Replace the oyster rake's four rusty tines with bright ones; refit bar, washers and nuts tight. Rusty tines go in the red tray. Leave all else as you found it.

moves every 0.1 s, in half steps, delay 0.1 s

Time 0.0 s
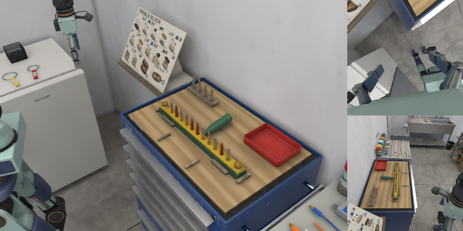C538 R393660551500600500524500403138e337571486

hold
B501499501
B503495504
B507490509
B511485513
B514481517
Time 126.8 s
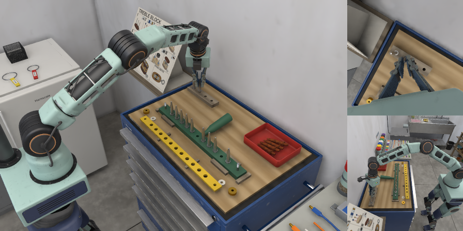C538 R515703562504597526599500484010e457615478

R484440472
R474462453
R479478428500494500500
R489488407498488501500e490454424
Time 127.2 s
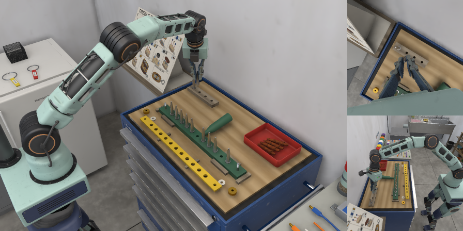C538 R511691554505597526599500484010e452602468

R503496391499484503500
R514500387499482503500
R521500386498480501500
R522500385498478501500
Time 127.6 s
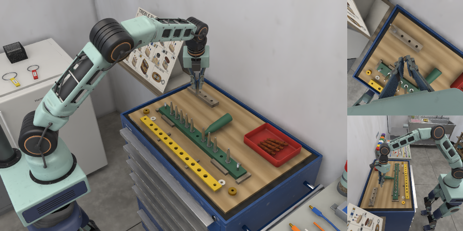C538 R512690534502597526600500494010e452597455

R522500385498478501500
R520502389500480500500
R511504393500482500500
R502508402500484500500
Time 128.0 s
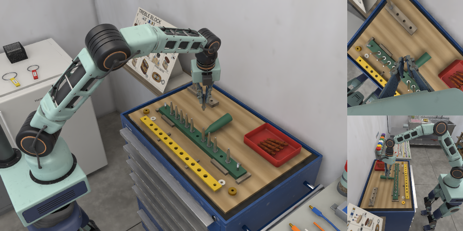C538 R517690506497597526599500511010e451594438

R485514422498490501500
R469520444498494501500
R460528462
R461534473
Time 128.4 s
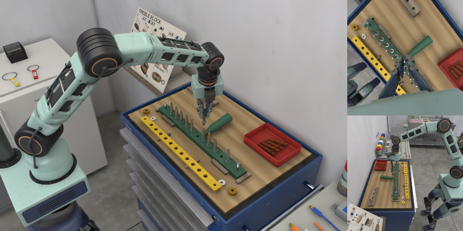C538 R514693492495597526598500518010e448592431

R476530483
R492522493
R499512498
hold
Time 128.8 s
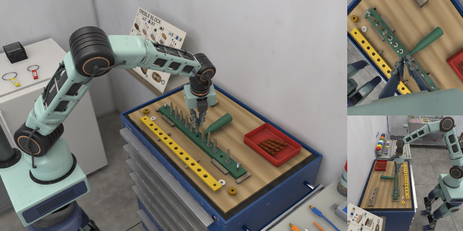C538 R508699488495597525598500518010e446591429

hold
R500504500
R501512502
R501518502
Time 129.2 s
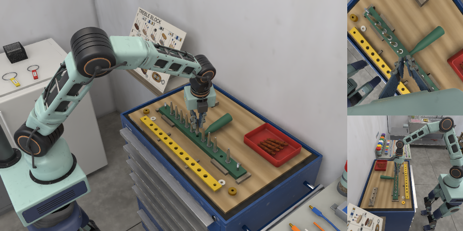C538 R508701488495597525598500518010e447591429

R500520500
R499518498
R499516498
hold
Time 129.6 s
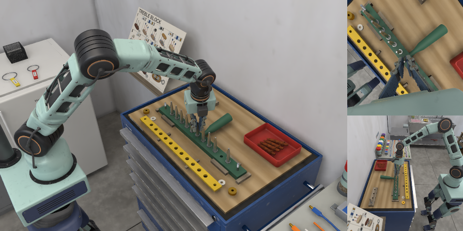C538 R508704488495597526598500518010e448592429

R500502500
hold
hold
R500500500500500500513
hold
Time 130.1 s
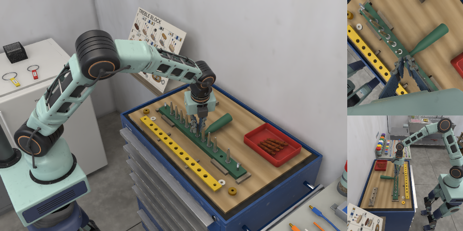C538 R508705488495597525598500518011e448592429

hold
hold
R500492500
R500480500
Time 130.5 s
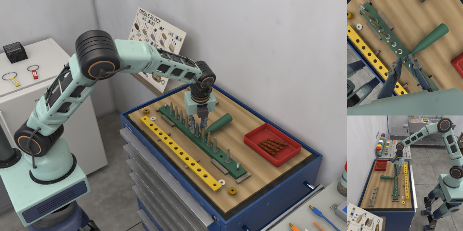C538 R508705488495597525598500518024e448592429

R500462500
R500446500e479486495
R499442512500502500503
R498454532500504500500
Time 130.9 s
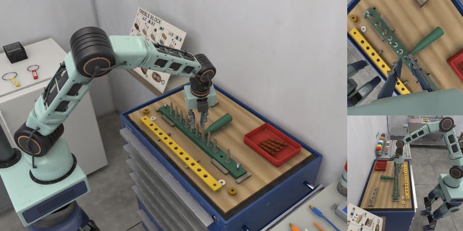C538 R509697488495597525598500518024e445590428

R501470564500506500500
R501488594500510500500
R501498612500514500500
R502500618500516500500
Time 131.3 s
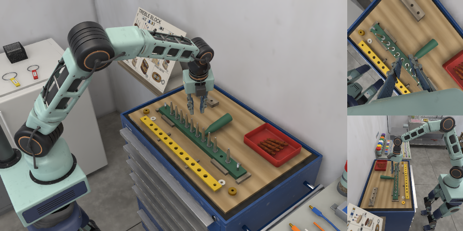C538 R509690501497597526599500513027e445589435

R503500620500514500500
R502500618500514500500
R502500618502514499500
R500500619502516499500
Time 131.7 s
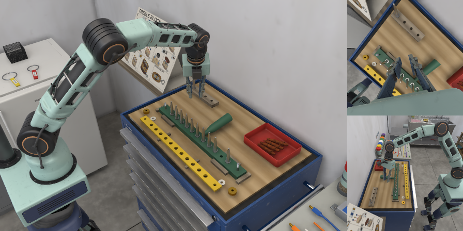C538 R509690526499597525600501502027e450594451

R501500616502516499500
R502500618502514499500
R502502614502514499500
R503506602502514499500
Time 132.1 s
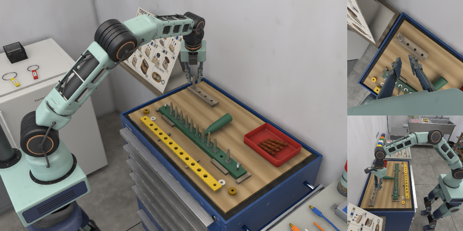C538 R509690555502597525600501490027e453606473

R502518578502510499500
R502534548502506499500
R502548526
R503556510
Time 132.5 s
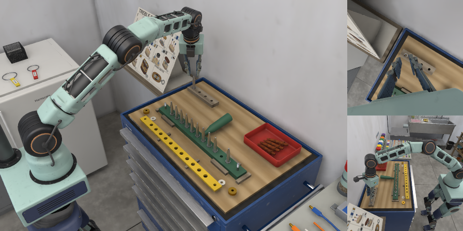C538 R509696570503597525599501484027e454616484

R501554502
R500536500
R499520498502500499473
hold
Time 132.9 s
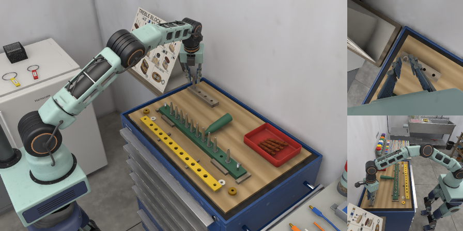C538 R509705571504597525599501484027e455618484

hold
R500500500
hold
hold
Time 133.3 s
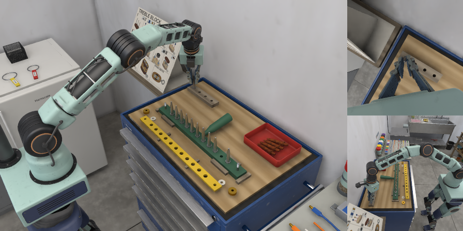C538 R509706571504596526599500484011e455617484

hold
hold
R500488500
R500472500
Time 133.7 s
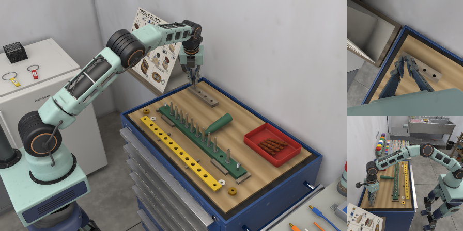C538 R509705570504596526599500484010e455617484

R497446495
R495430485
R491436464e489454465
R485460445e491448446
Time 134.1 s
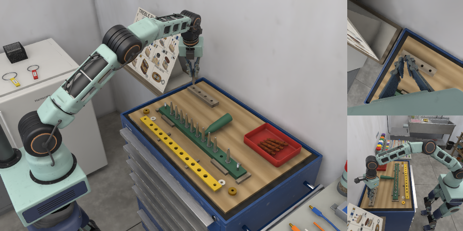C538 R508693567504596526599500484010e453610479

R492480423498498501500
R502490407498494501500
R516496395498490501500
R529498389498490501500
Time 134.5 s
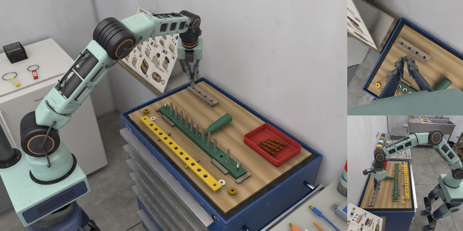C538 R509690548504597526599500487010e451600464

R539500388498488501500
R543500391498486501500
R543500391498488501500
R544500388500488500500
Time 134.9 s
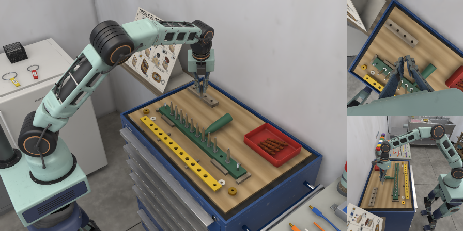C538 R518690524501597526600500496010e453597450

R544500388500488500500
R542500389500488500500
R544500388498486501500e513514442
R544500388498486501500e517520444
